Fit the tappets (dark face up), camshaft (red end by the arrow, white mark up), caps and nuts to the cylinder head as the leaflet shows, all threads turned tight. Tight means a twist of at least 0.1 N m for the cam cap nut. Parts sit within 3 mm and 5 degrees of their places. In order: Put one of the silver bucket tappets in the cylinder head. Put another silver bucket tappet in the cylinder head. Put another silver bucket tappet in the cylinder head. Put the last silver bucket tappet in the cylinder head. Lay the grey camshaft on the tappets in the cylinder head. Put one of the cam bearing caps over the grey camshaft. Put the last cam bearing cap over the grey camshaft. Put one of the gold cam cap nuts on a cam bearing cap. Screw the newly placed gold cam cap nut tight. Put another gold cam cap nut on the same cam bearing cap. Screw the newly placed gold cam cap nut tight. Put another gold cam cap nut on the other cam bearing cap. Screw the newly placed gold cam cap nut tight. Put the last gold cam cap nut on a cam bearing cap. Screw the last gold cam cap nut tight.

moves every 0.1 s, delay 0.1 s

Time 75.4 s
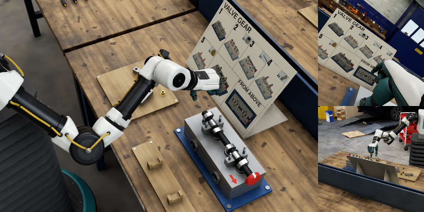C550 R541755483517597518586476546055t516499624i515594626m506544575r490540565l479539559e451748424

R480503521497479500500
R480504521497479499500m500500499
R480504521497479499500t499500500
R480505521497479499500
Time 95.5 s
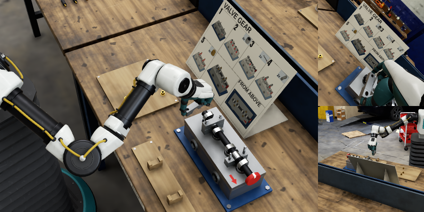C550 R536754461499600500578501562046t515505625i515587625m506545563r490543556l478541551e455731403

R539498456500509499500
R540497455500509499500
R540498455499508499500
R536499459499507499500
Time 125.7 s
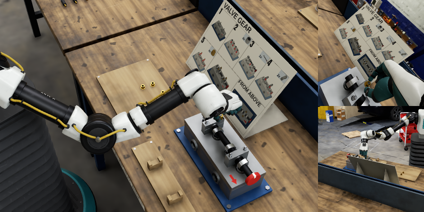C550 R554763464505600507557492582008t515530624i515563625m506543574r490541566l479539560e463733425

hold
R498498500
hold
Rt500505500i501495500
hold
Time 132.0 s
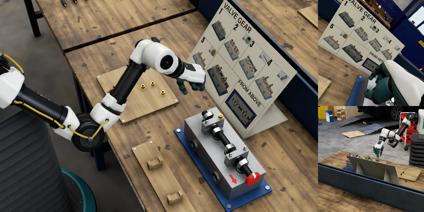C550 R528758488506600500590495543014t515526624i515567625m507543574r490540566l479539559e448755440

R471513526500479501500
R472514525500479501500
R472516525500479502500
R473517524500479502500
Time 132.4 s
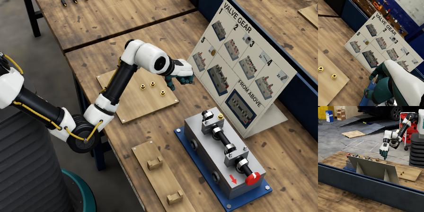C550 R518763497504600501575496566014t515526624i515567625m507543574r490540566l479539559e443759442

R473518524499479501500
R473519524499479501500
R473519525499479501500
R473518525500479501500
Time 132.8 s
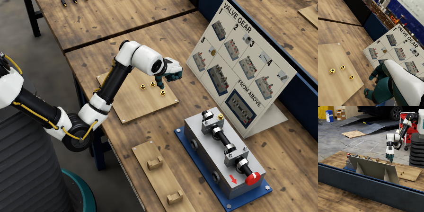C550 R509770506503600501556498583014t515526624i515567625m507543574r490540566l479539559e439762446

R473518525500479501500
R473519525500479501500
R472521525499482501500
R471522526499485501500
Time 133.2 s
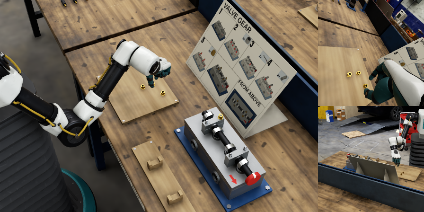C550 R498779516501600501528499596014t515526624i515567625m507543574r490540566l479539559e432765455

R475520522500490501500
R481515516
R489508508500499500500
hold
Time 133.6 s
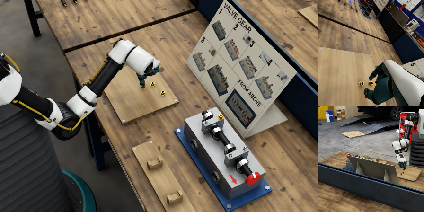C550 R489786524500600500517500599014t515526624i515567625m507543574r490540566l479539559e425767461

hold
R499499500
hold
R499500501
R499505501500499500500
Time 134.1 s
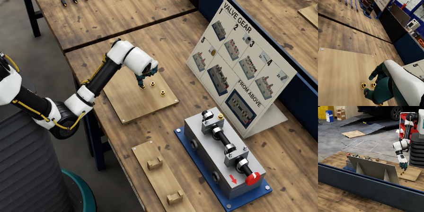C550 R489787524500600500517500599014t515526624i515567625m507543574r490540566l479539559e425767461

R499510501
R499513500500499500500
R500512500
R499510500
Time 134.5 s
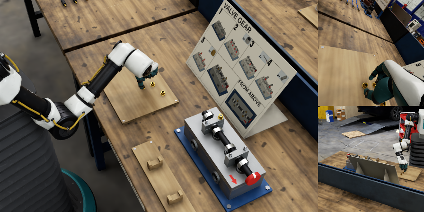C550 R489791524500600500516500599014t515526624i515567625m507543574r490540566l479539559e424768460

R499507500
R498504500
hold
hold
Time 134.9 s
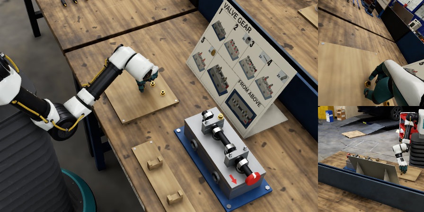C550 R489794524500600500516500599014t515526624i515567625m507543574r490540566l479539559e424768460

Rt500504500i500496500
hold
Rt500504500i500496500
Rt500504500i500496500
Ri500496500
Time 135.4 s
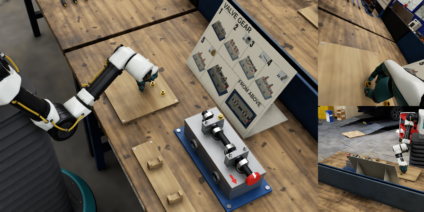C550 R489794524500600500516500599008t515530624i515563625m507543574r490540566l479539559e424768460

Rt500503500i501496500
Rt500504500i501495500
hold
Rt500501500i500499500
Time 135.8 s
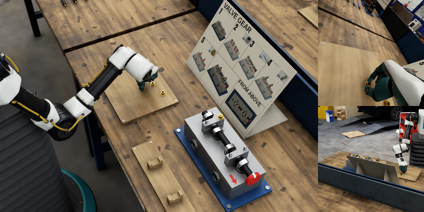C550 R489794524500600500516500599003t515533624i516559626m507543574r490540566l479539559e424768460

R499499500t500505498i500495498m500500499r500500499
Rt501509497i501491496m500500497r500500497l501500498
Rt501511496i502489496
Rt501511497m500500497r500500497l501501497
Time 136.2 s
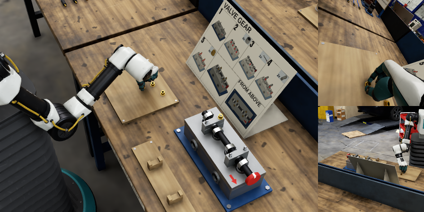C550 R489794524500600500516500599001t515534624i516558625m507543572r490540564l479539558e424768460

Rm500500497r500500497
Rm500500497r500500497l501500497
Rm500500497r500500497l500500498
hold
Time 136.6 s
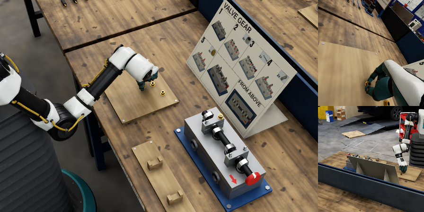C550 R489794524500600500516500599001t515535624i516558625m507543568r490540560l479539554e424768460

R499498500m500500497r500501497l500500498
R500491500
R501483498500501500500m500500497r500501498l500501498
R505474492500506499500
R511471484500512500500m500501498r499501499l500501499
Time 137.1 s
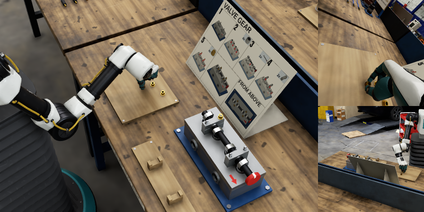C550 R490791524500600500517500599001t515535624i516558625m507543565r490541558l479540552e425768459

R517470477500517500500
R520473474500519500500
R522474472500521500500t502510497m500501499r500501499l500501499
R522475472500521500500
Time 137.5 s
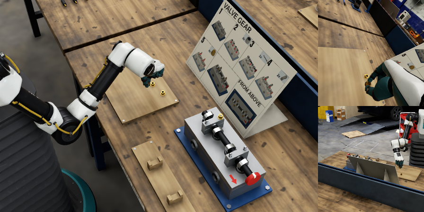C550 R495782516500600500535500594002t515535624i516558625m507544563r490541557l478541552e429767454

R522475471500522500500
R521475472500521500500
R521475472500521500500
R522474471499521500500
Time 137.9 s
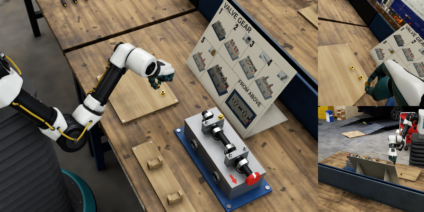C550 R505772504500600501562500578002t516535624i516558625m507545563r490542556l478542551e437763444

R522475471499521499500
R522476472500521499500
R522479472500521500500
R522481471500521500500
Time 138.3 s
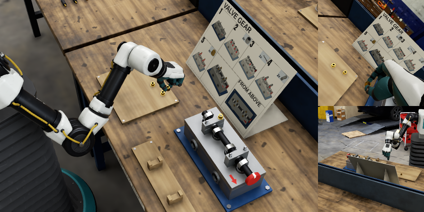C550 R513764494500600500580500561002t516535624i516558625m507545563r490542556l478542551e442760439

R522484471499521500500
R521487472499521500500
R521490472500521500500
R521491472500521499500
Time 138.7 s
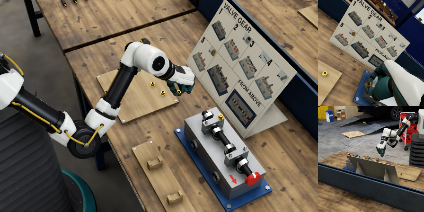C550 R523758482499600500595500533002t516535624i516558625m507545563r490542556l478542551e448754433

R522493471500521499500
R522495471499522500500
R522498471499522500500
R522498472499521500500
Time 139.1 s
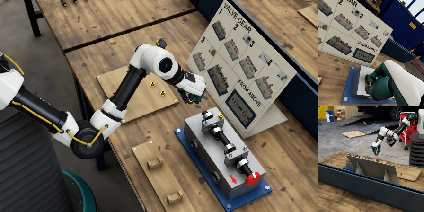C550 R531756472500600501600500509002t516535624i516558625m507545563r490542556l478542551e451751432

R521499472500521499500
R520499473500520499500
R514503480500515499500
R508507488499509500500
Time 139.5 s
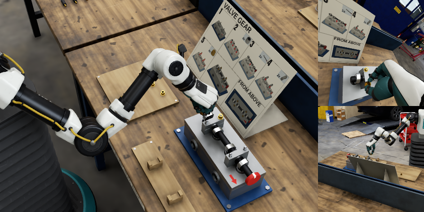C550 R541757460500600501598500478002t516535624i516558625m507545563r490542556l478542551e454747432

R502507495499504500500
hold
hold
R499498501
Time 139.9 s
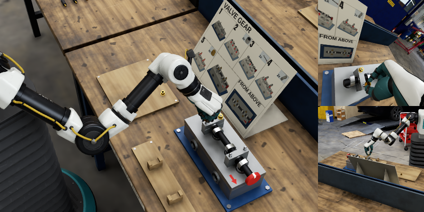C550 R542759458500600500596500472002t516535624i516558625m507545563r490542556l478542551e454748433

hold
hold
hold
R498499500
R498500500
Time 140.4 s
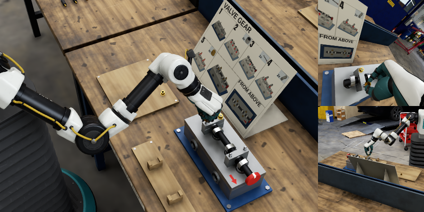C550 R543759458500600500596500473002t516535624i516558625m507545563r490542556l478542551e454748433

R499501500
R499502500
R499503500
R498504500
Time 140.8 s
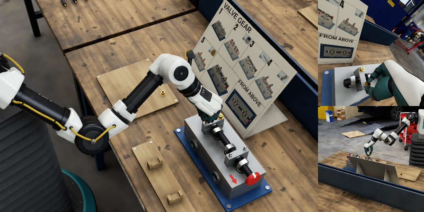C550 R543760458500600500596500473002t516535624i516558625m507545563r490542556l478542551e454748433

R498504500
R498503500
hold
hold
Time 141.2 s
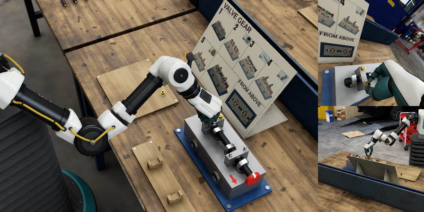C550 R542762458500600500596500473002t516535624i516558625m507545563r490542556l478542551e453749432

R499499500500508500500
R499499500500515500500
R498499501500520500500
R498499501500521500500
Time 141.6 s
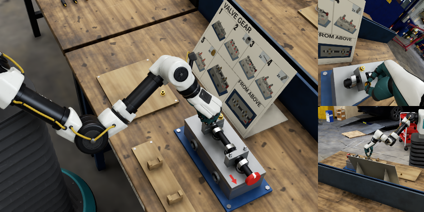C550 R542762458500600500592500461002t515535624i516558625m507545563r490542556l478542551e454749438

R498498501500521500500
R498498500500520500500
R498499500500520500500
R498499500500520500500t502508498i501492498r500501500
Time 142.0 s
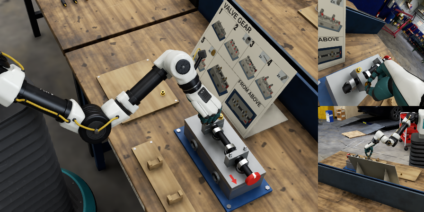C550 R542762458500600501578500438002t515535624i516558625m507545563r490542556l478542551e455747446

R498498500499513500500t500503499i500497499
R499498500499506500500t500499500i500501500r500499500
Rt500497500i500503500r500499500
R498499500t500497500
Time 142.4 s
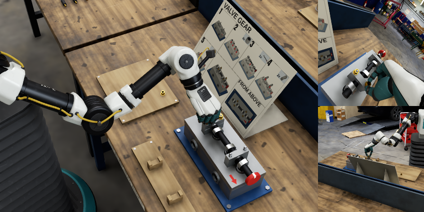C550 R542762458500600500568500426004t514533624i516559625m507545563r490542556l478542551e456746450

hold
Ri499502500m500500502r500500501l500499501
Rr500498503
R497497499m500499507r500499506l501498505
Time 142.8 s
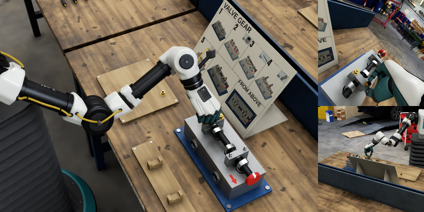C550 R542763458500600500568500426008t514531624i516562625m507545564r490541557l478541552e456746450

R490498492m500497506l501499504
R486499486i500501500m499499507r500500503
R500499489500499500500m499500505r500500502l500500504
R519498498500498500500r500500502
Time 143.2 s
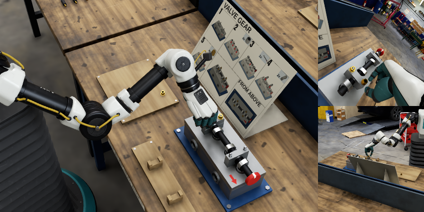C550 R540763454500600500568500427007t514531624i516563625m506543572r490540563l479540556e455748445

R523497516500497500500m500500502r500500502l500500503
R511498529500496499500t501500500r500500502
R491498526501496499500t510504500m500500501r500500502
R475499509500497499500t509505500
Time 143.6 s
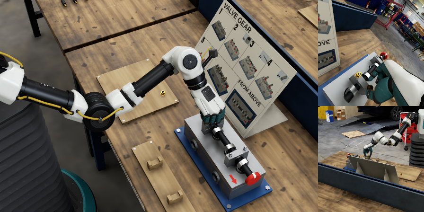C550 R545763462500600500571500430009t514529624i516564626m506543574r490540565l478539559e457745453

R474499485500497500500t502501500
R486498471500497500500
R505498474500497501500i498492498
R523497493500497500500t499500500
